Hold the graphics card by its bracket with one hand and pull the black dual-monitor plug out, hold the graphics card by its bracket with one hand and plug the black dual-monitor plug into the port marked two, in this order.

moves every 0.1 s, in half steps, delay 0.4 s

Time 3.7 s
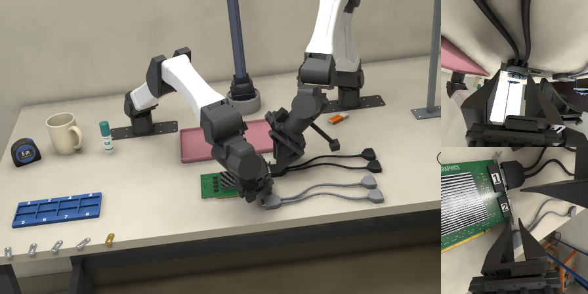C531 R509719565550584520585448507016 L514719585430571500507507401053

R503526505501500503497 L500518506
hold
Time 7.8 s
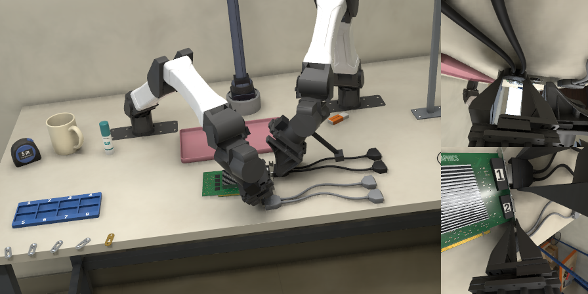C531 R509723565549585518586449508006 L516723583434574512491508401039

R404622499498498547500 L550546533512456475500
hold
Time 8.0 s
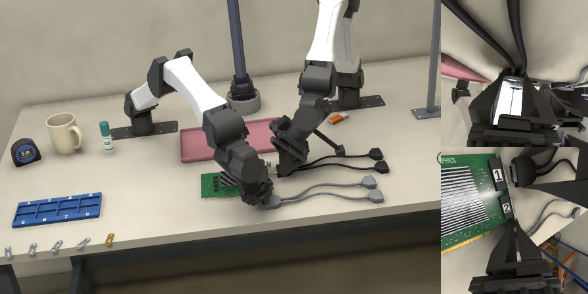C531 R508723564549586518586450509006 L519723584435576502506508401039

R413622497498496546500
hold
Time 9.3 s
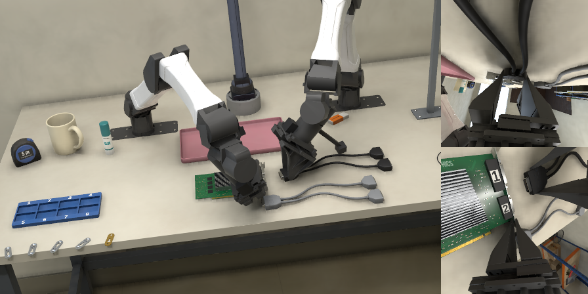C531 R505722564548586516587450506006 L520723578434575491523509403039

L478506495
L483508493496506501500
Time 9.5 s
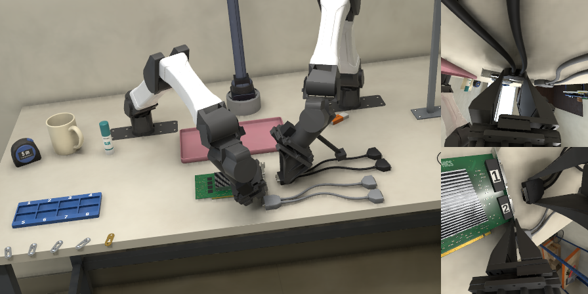C531 R505722564548586516587451506006 L517723575431573497514509401039

L487508489492504499500
L489508488
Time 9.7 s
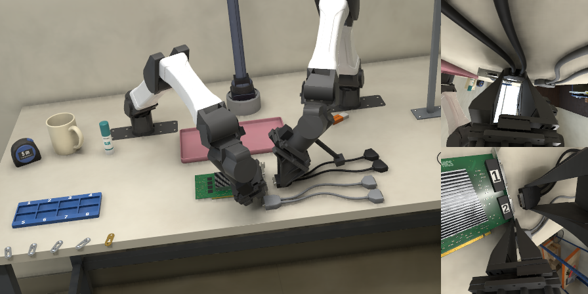C531 R505722564548586516587451506006 L515723573430571501509510401039

L492508493496502499500
hold
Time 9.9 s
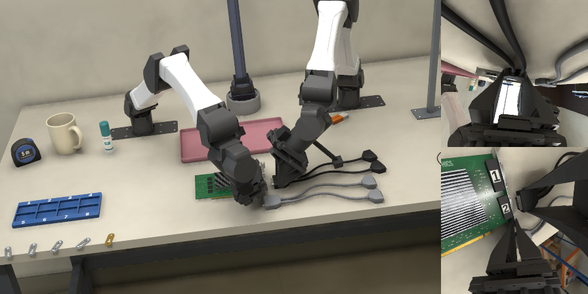C531 R505722564548586516587451506006 L513723572430571502507509401039

hold
L490502505502504501500
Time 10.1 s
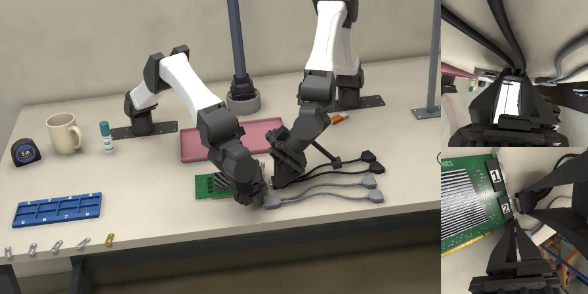C531 R505722564548586516587451506006 L513723571430571500506506400039

L486498512505504504500
L485496514505504504500
L487498507
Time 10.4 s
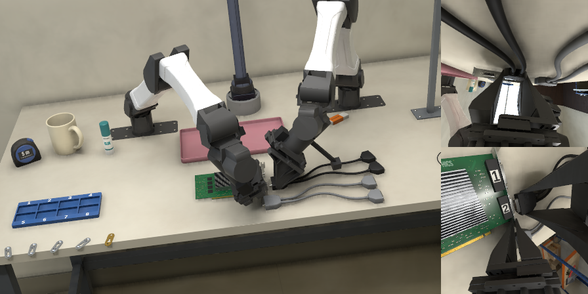C531 R505722564548586516587451506006 L512723571430571500506506400039

L491500495497502501500
L494500486494502500500
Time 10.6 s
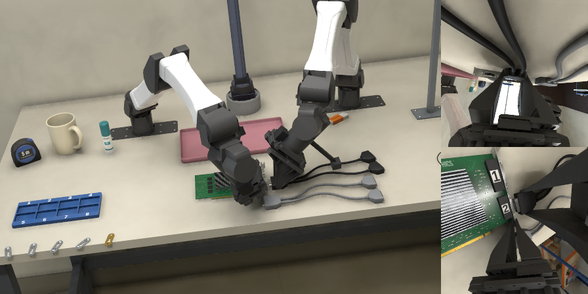C531 R505722564548586516587451506006 L512723572430571501506507400039

L495498484492500499500
hold
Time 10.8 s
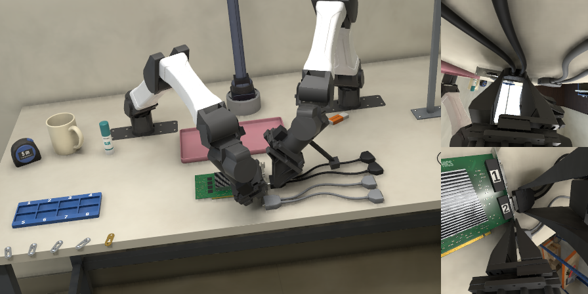C531 R505722564548586516587451506006 L511723573429571503505508400039

hold
hold
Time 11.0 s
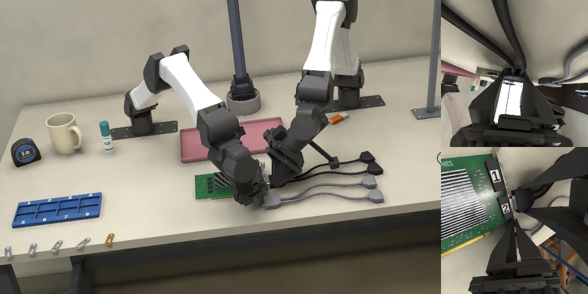C531 R505722564548586516587451506006 L511723573429571502505508400039

L499496496501500504500
L503492499504500508500
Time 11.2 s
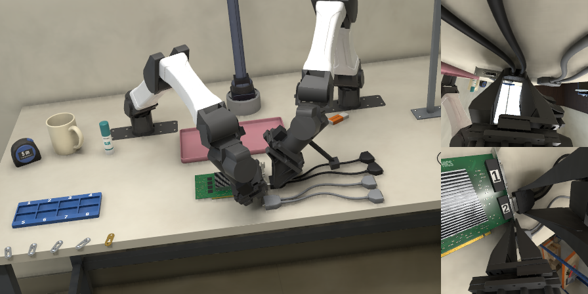C531 R505722564548586516587451506006 L511723572430571501505506400039

L499490504506500508500
hold
L497494501503500505500
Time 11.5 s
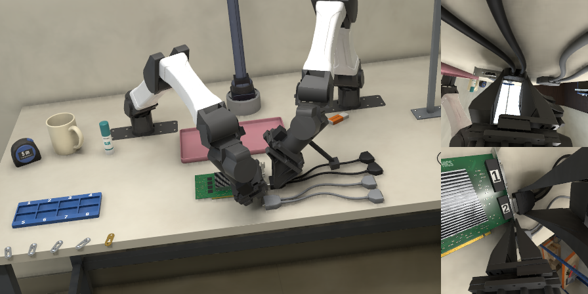C531 R505722564548586516587451506006 L512723572430571501505506400039

hold
hold
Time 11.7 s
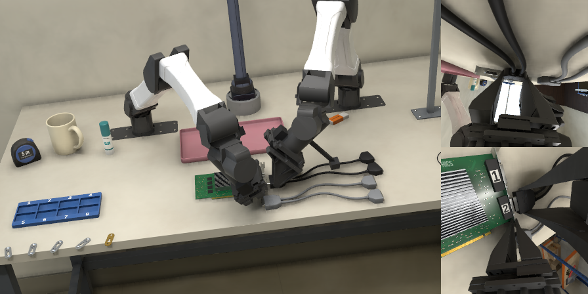C531 R505722564548586516587451506006 L512723572428570502505508400039

R506566489491496503500 L456478499494506513500
R530568499493498496500 L418466499489510522500
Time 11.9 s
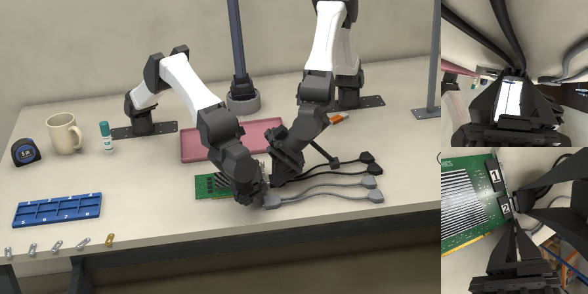C531 R505722564548586516587451506006 L512722572428569502505509401039

R551556510498500487500 L408476513492514525500
R576542531505498478500 L397494532496520526500
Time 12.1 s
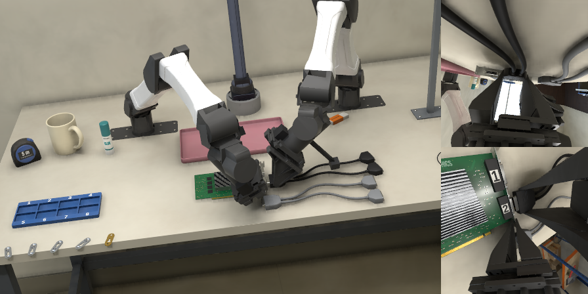C531 R505722565548586516587451506006 L512722572428569502505509401039

R593544551512496475500 L390520555503524522500
R606550569519492473500 L385546579512526521500
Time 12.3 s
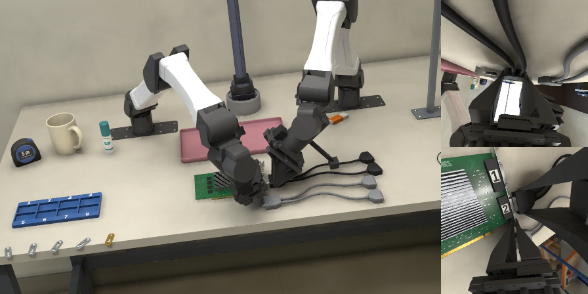C531 R506722565549586516586450506006 L510722573428569502506509401039

R610556577522490476500 L383560591517532520500
R610562583522488478500 L383568597517540518500
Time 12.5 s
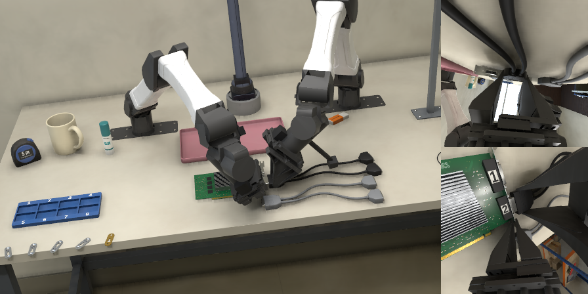C531 R507722565550585515586449504006 L510722573428569502508511401039

R610564583 L382568595517544518500
R609564581 L380568592517544520500
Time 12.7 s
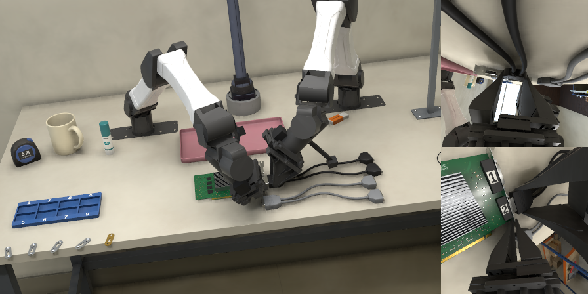C531 R507722566552584515585447502006 L510723574428569501509511401039

L385568598519538519500
R602562576521490481500 L389562597519530519500
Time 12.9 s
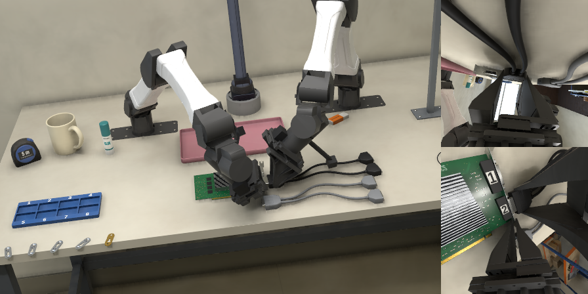C531 R507722566552584515585447501006 L509723574427569501510512401039

R580552544509490484500 L402524557505524523500
R554544509499488491500 L420484514491520522500
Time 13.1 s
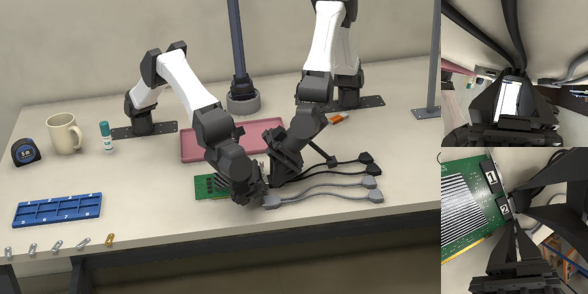C531 R507722566553584515585447502006 L509723574428570502508512401039

R514554490492486506500 L461484498491514510500
R478564478490488520500 L501494492495506496500
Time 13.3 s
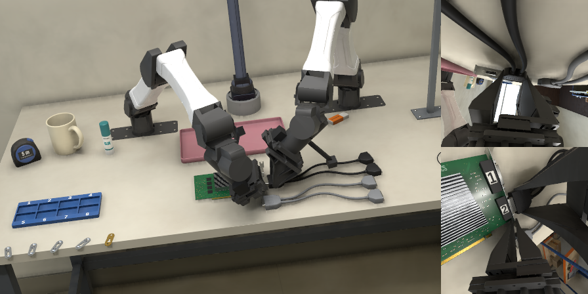C531 R507722566553584515585447502006 L509723574428570502509511401039

R462572475490492524500 L517500493499500491500
R455578477495496523500 L528506496503496490500
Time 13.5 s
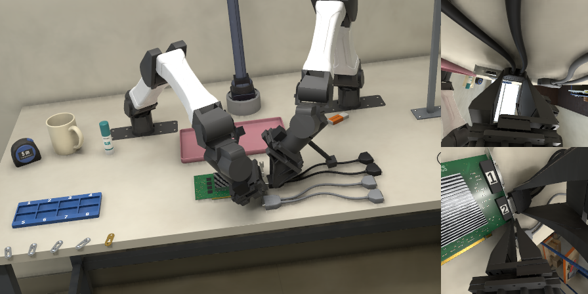C531 R507722566552584514585447502006 L510723574428569500510511401039

R455580482495498522500 L528508498503496490500
hold
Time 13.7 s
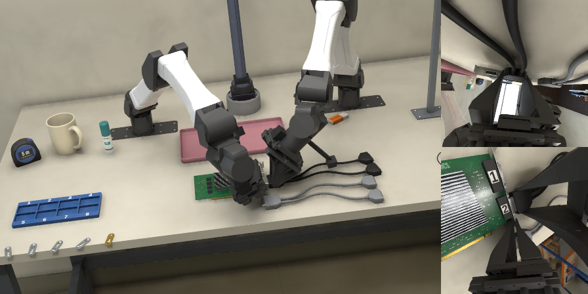C531 R506722565549586515586449506006 L510723573429571500509509401039

R457580482 L523506501
L523506501505496491500
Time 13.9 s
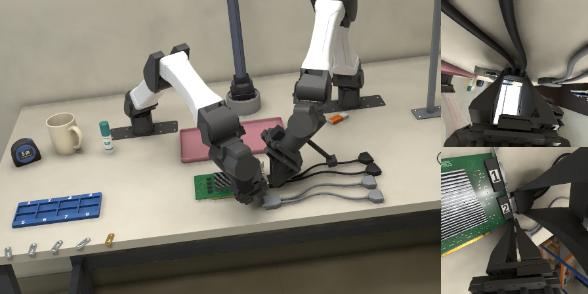C531 R505722565547587515587452508005 L511723573430572499509508401039

hold
R463578484494498519500 L515502500502498492500
R492566487494498505500 L475484498496506507500
R525554493495500488500 L433468500491512520500
R543556510502502482500 L422482513497512522500
R554558528507502479500 L415504536504512520500
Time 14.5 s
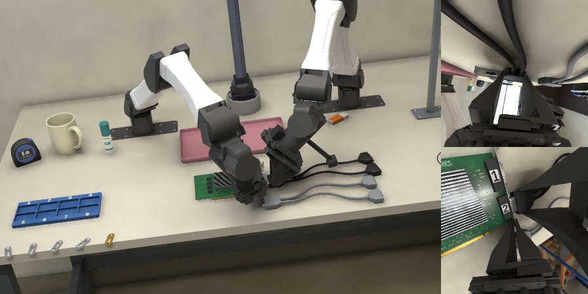C531 R505722565547587515587452508005 L511723573430572499510508401039

R576552551514498477500 L412536571514514517500
R596548575521494473500 L408566603524518512500
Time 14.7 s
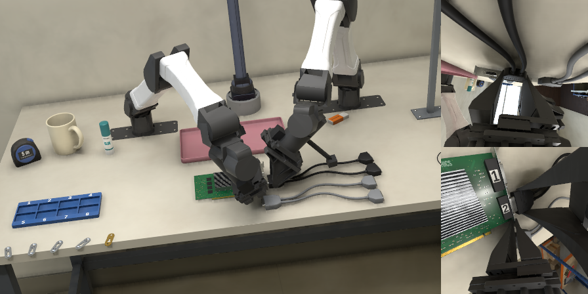C531 R505722565548587515587451508005 L510723573430572500509508401039

R599556586524490478500 L405582615529532509500
R599566590525486481500 L400594615530544512500
